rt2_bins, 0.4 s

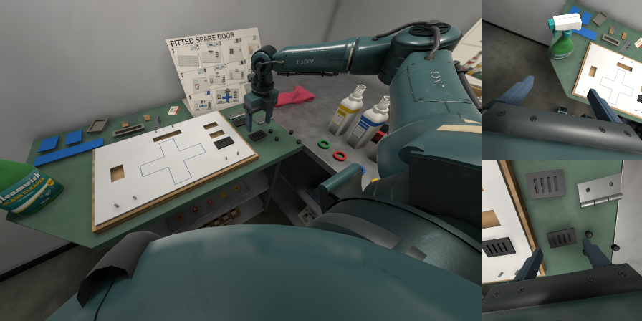R 480 -350 54, -1 0 -100, 5 -100 0, 77. L 396 302 310, 46 7 -88, 14 -99 -1, 105. Base. Head -31 49. Camera 96 -40 418, 56 -34 -76, -52 -86 0

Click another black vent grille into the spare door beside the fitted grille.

0 128 128 108 128 128 128 77 128 128 128 128 128 128 12 128 128 128 128 128
